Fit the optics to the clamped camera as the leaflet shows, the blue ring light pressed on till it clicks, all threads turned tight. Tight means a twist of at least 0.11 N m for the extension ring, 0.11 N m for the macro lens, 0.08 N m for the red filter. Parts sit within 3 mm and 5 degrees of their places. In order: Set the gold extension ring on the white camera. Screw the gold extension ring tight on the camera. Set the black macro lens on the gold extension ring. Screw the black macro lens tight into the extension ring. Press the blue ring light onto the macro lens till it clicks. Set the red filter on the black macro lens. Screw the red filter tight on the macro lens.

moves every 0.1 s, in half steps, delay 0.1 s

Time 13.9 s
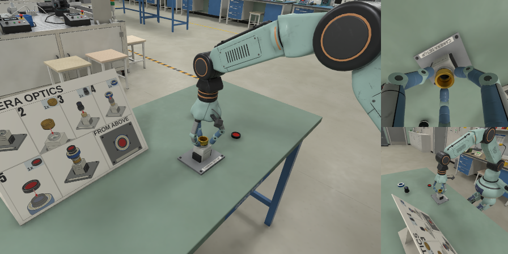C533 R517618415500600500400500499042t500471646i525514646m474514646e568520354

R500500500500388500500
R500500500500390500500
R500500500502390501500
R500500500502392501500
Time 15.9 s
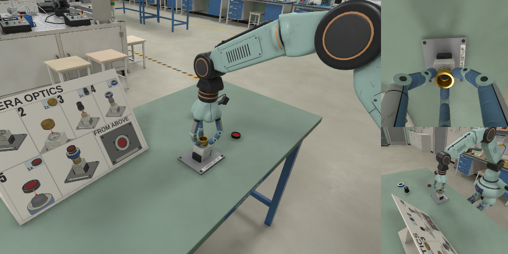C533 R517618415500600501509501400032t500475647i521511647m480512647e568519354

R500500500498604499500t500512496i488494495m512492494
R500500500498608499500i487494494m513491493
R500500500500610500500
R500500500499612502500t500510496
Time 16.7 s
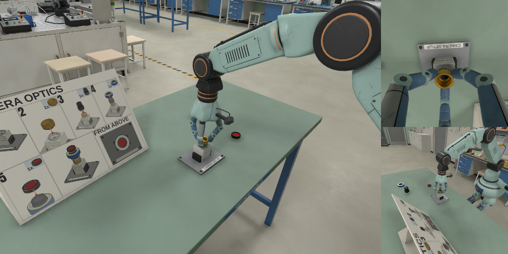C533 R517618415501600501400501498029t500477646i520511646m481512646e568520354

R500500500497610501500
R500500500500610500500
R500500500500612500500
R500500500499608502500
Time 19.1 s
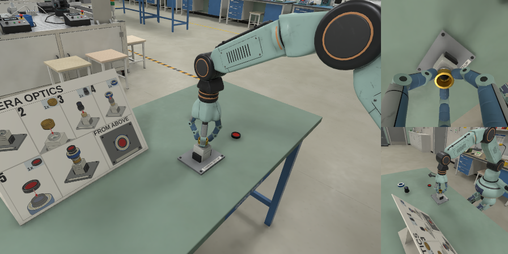C533 R517619415499600500581501441030t500476646i520511646m480511646e568519354

R500500500500470500500t500497500i503501500m497502500
R500500500500446500500t500496500i503501500m497502500
R500500500500424500500
R500500500500408500500m498501500
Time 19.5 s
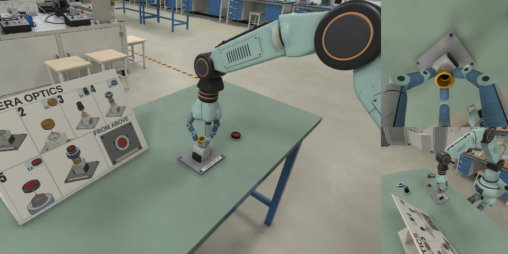C533 R517619415499600500597501476037t500472647i523513646m477513646e568520354

R500500500500396500500t500499500i502501500m498501500
R500500500502392501500
R500500500502388501500i502501500m499501500
R500500500500392500500
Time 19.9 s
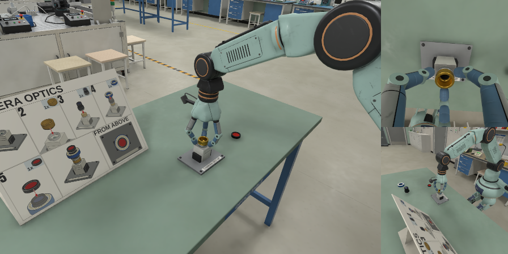C533 R517619415499600500585501553041t500472647i524514646m475514646e568520354

R500500500501390498500
R500500500502390501500
R500500500500390500500
R500500500500388500500
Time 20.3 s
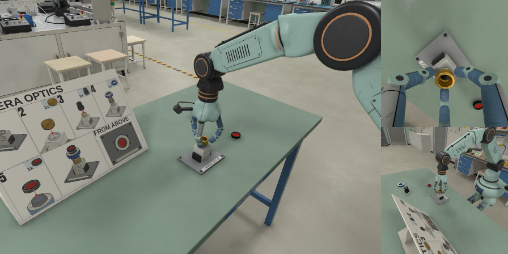C533 R517618415500600499518501598041t500472647i525514646m475514646e568520354

R499500502500390500500
R500500500500390500500
R500500500501390498500
R500500500503390499500
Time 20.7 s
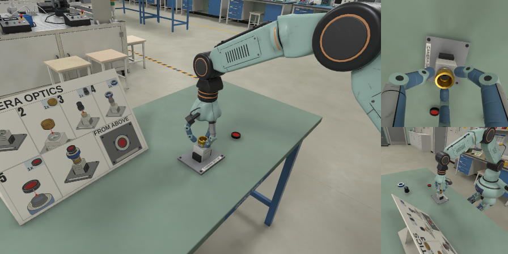C533 R517618415501600499439501580041t500472647i525514646m475514646e568520354

R500500500500390500500
R500500500500388500500
R500500500500390500500
R500500500500388500500
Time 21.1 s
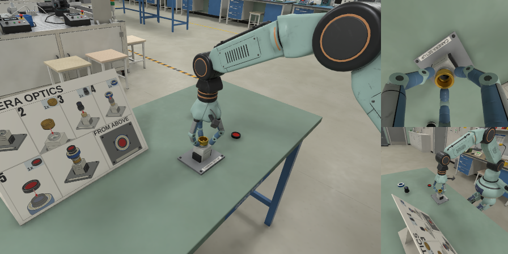C533 R517618415501600500400501509041t500472647i525514646m475514646e568520354

R500500500502388501500
R500500500503390499500
R500500500501390498500
R500500500500392500500
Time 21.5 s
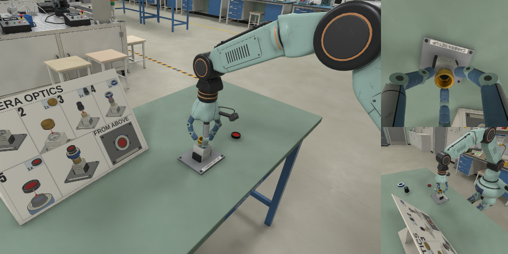C533 R517618415501600500426501432041t500472647i525514646m475514646e568520354

R500500500500390500500
R500500500502390501500
R500500500502390501500
R502500501501388498500
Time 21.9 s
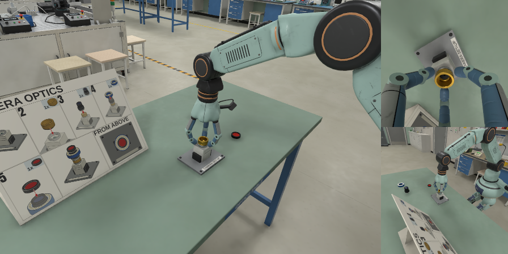C533 R517619415500600501501501400041t500472647i525514646m475514646e568520354

R500500500501398498500
R500500500500436500500
R500500500
hold
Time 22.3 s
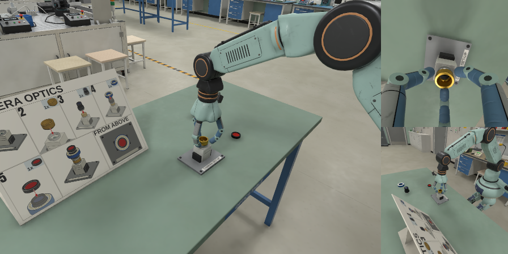C533 R517619415500600500548500412041t500472647i525514646m475514646e568520354

R500500500500500500500
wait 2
R500500500500502500500t500505500i496498500m504498500
R500500500500506500500
R500500500500516500500t500505500m504498500
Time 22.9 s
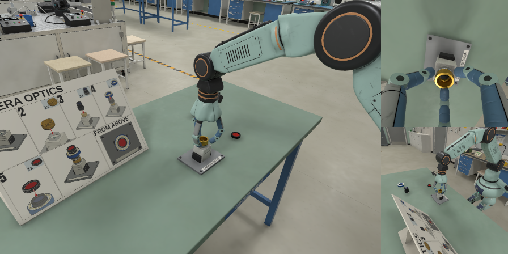C533 R517619415500600500546500411036t500475647i523513646m478513647e568520354

R500500500500530500500t500505500i496498500m504497500
R500500500500554500500t500499500m504497500
R500500500500576500500t500501499i499500500m501499499
R500500500500592500500t500505498i495498498m506496497
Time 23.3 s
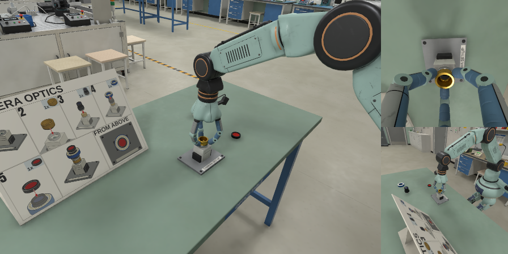C533 R517618415500600501508501400033t500476647i521511647m479512647e568520354

R500500500500602500500t500511496i490495495m510494495
R500500500500610500500t500512495i486493493m513491493
R500500500499610502500
R500500500499610502500
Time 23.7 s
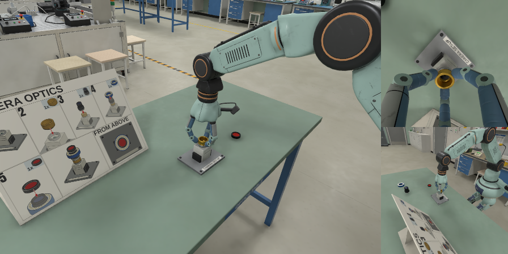C533 R517619415500600501435501424029t500478646i520511646m480512646e568520354

R500500500498610499500t500510496i487494495
R498500499498612499500
R498500499499612502500
R500498500499610502500
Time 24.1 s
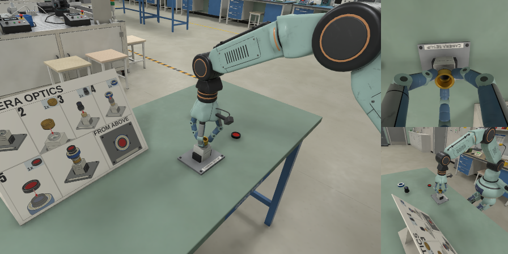C533 R517619415501600500400501498029t500478646i520511646m480511646e568520354

R500500500500608500500
R500500500500612500500
R500498500500612500500
R500500500499610502500
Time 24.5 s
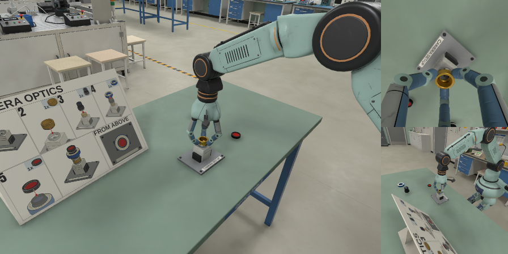C533 R517619415501600500431501573029t500478646i520511646m480512646e568520354

R500500500499608502500
R500500500500608500500
R500500500498610499500
R500500500499610502500
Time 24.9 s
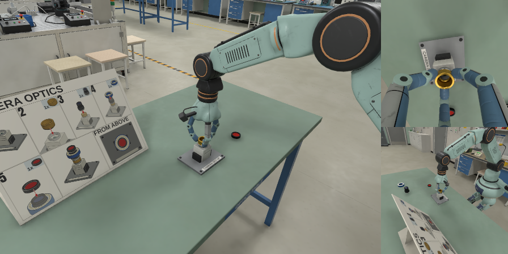C533 R517619415500600499507501600029t500478646i520511646m480512646e568520354

R500500500500610500500
R500500500500610500500
R500500500500610500500
R500498500499612502500
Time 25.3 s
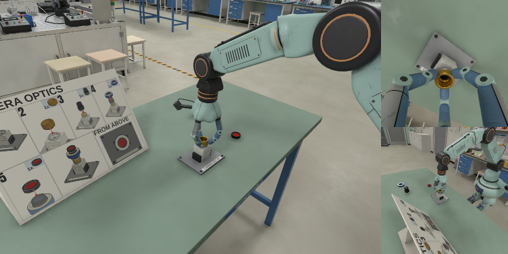C533 R517619415500600500578501562029t500478646i520511646m480511646e568520354

R500500500499610502500i487494494m513493494
R500500500500610500500
R500498500498610499500
R500500500498612499500
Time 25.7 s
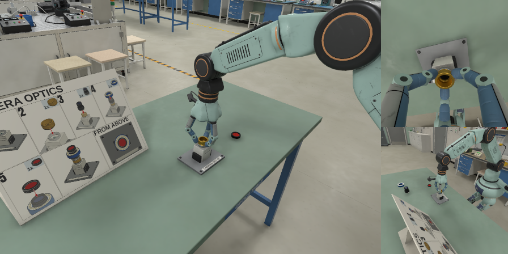C533 R517619415499600500599501484029t500478646i520511646m480512646e568520354

R500500500500602500500
R501500498500564500500
R501500498500524500500
hold
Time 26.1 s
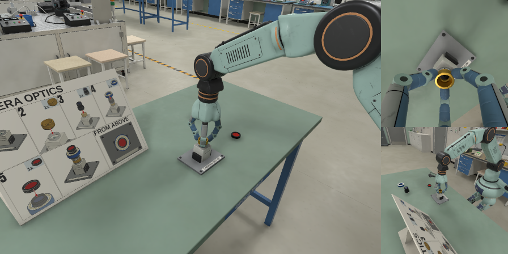C533 R517619415499600500580501439029t500478646i520511646m480512646e568520354

hold
R500500500500498500500t500508497i490495495m509494496
R500500500500494500500t500503499i496498499m503498499
R500498500500482500500t500499500i501500500m499501500
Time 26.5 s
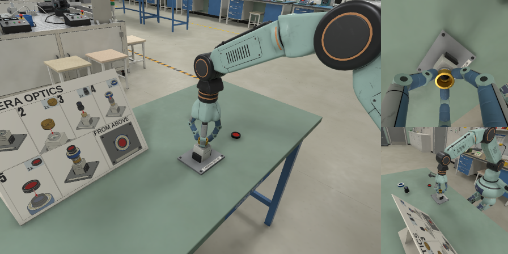C533 R517619415499600501581501441030t500477646i520511646m480512646e568520354

R500500500500470500500t500497500i503501500m497502500
R500500500500446500500t500496500i504502500m497502500
R500500500500424500500
R500500500500408500500t500497500
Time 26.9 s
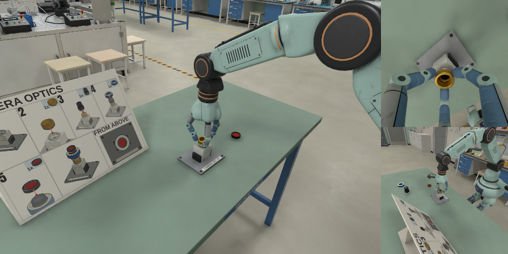C533 R517619415499600500597501476038t500473646i524513646m477514646e568520354

R500500500500396500500i501501500m499501500
R500500500502390501500m499501500
R500500500502390501500t500499500i500501500
R500500500500388500500m499500500
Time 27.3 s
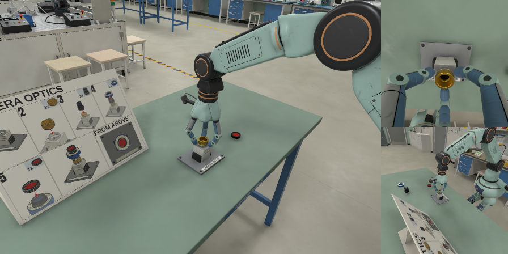C533 R517619415499600500585501553041t500472646i525514646m476515646e568520354

R500500500501390498500
R500500500500390500500
R500500500500388500500
R500500500500390500500
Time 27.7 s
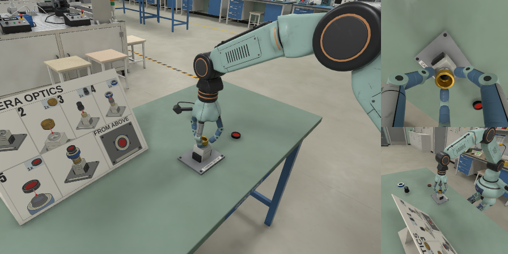C533 R517619415500600499517501598041t500471646i525514646m475514646e568520354

R500500500500392500500
R500500500500388500500
R500500500502388501500
R500500500502388501500
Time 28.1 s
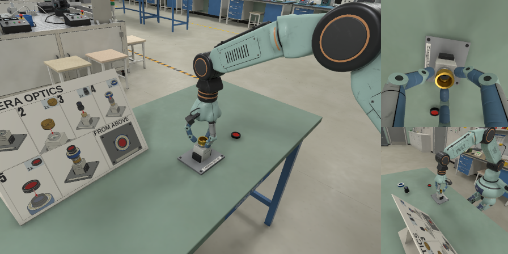C533 R517619415500600499440501580041t500471646i525514646m475514646e568520354

R500500500501390498500
R500500500501392498500
R500500500500390500500
R500500500500390500500
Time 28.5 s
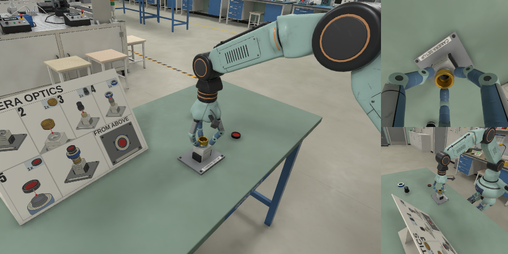C533 R517619415501600500400501509041t500471646i525514646m475514646e568520354

R500500500502390501500
R500500500503388499500
R500500500501390498500
R500500500500390500500
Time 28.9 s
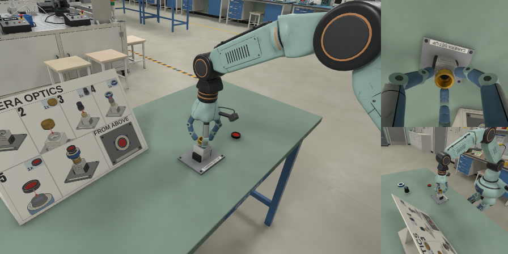C533 R517619415501600501426501433041t500471646i525514646m475514646e568520354

R500500500500388500500
R500500500503390499500
R500500500502392501500
R500500500500392500500
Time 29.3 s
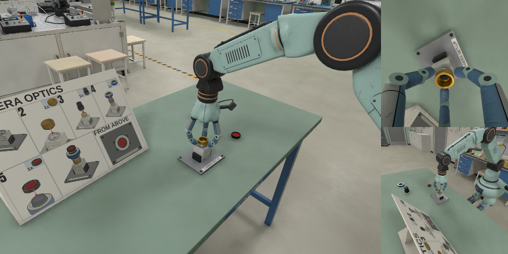C533 R517619415500600501500501400041t500471646i525514646m475514646e568520354

R500500500501396498500
R500500500500434500500
R500498500500478500500
hold
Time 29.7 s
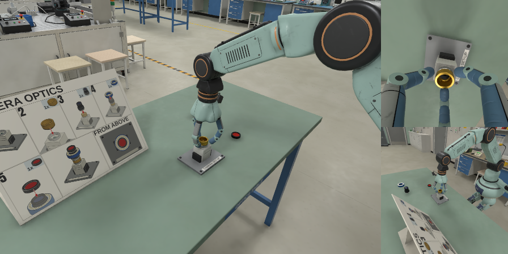C533 R517619415500600500548500412041t500471646i525514646m475514646e568520354

R500500500
Rt500505500i496498500m504498500
R500500500500502500500
R500500500500506500500m504498500
R500500500500516500500t500505500i496498500m504498500
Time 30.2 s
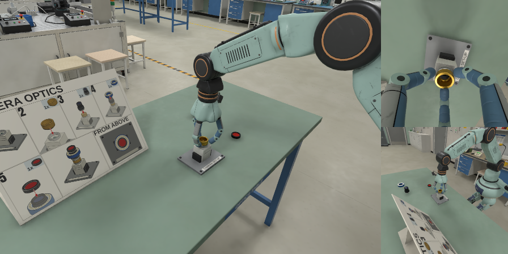C533 R517619415500600501547501411034t500475646i522513646m478513646e568520354

R500500500500530500500t500500501i499499500m504498500
R500500500500554500500t500501500m501499500
R501502498500576500500t500505497i494497497m505496497
R500502500500594500500t500510496i488494495m510493495
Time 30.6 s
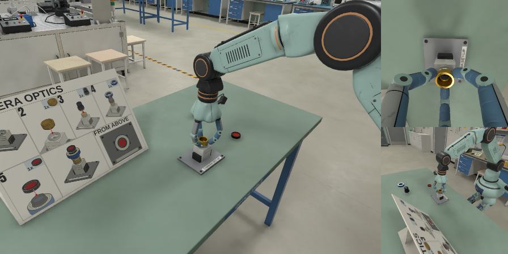C533 R517619415500600501517501401033t500476647i521512647m480513647e568520354

R500500500499604502500t500512495i486493494m513491494
R500500500499610502500m512491494
R500500500498610499500
R500500500498612499500
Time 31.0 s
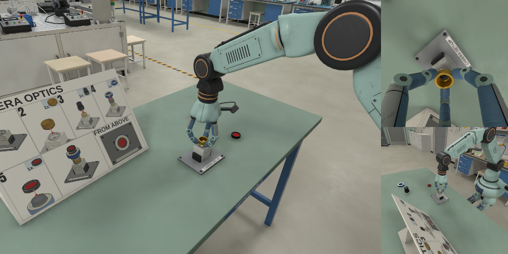C533 R517619415500600501442501418029t500477646i519511646m481512646e568520354

R500500500500610500500i488494495
R500500500500612500500
R500500500499610502500
R500500500499610502500
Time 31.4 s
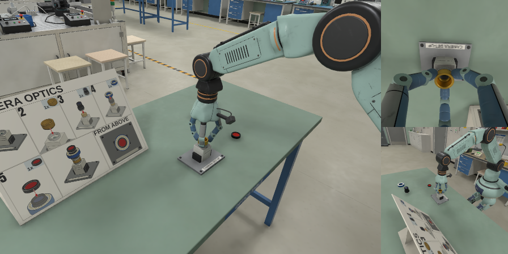C533 R517619415501600500401501487029t500477646i519511646m481512646e568520354

R500500500500610500500
R500500500498608499500
R500500500497610501500
R500500500499610502500
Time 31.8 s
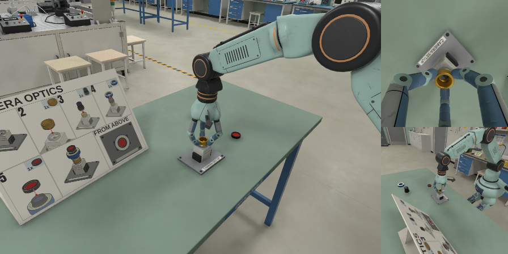C533 R517619415501600499424501564029t500477646i519511646m481512646e567521354

R501500498500612500500
R501500498500608500500m511490494
R500500500500608500500
R500500500499610502500
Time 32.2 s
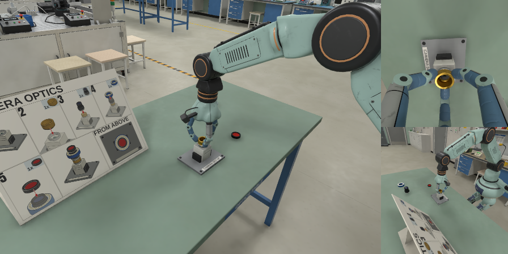C533 R517619415500600499497501600029t500477646i519511646m481512646e568520354

R500500500499610502500
R501500498500612500500
R501500498500610500500
R500500500499610502500
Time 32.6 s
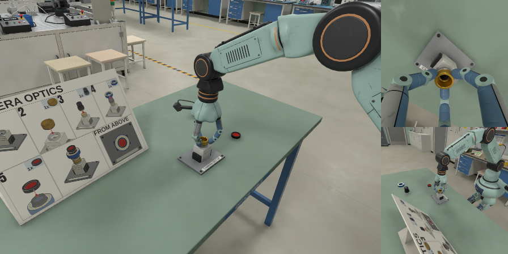C533 R517619415500600500571500570029t500477646i519511646m481512646e568520354

R500500500499610502500
R501500498498610499500
R498500499498610499500
R498500499500612500500
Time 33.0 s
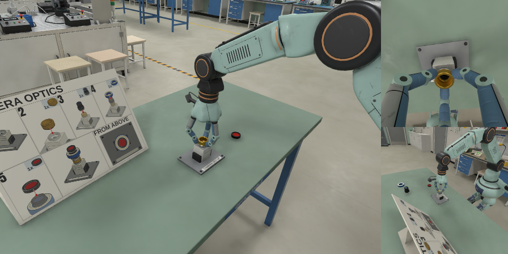C533 R517619415499600500600501495029t500477646i519511646m481512646e568520354

R500500500500604500500
R500500500500564500500
R500500500500522500500
R500500500500504500500
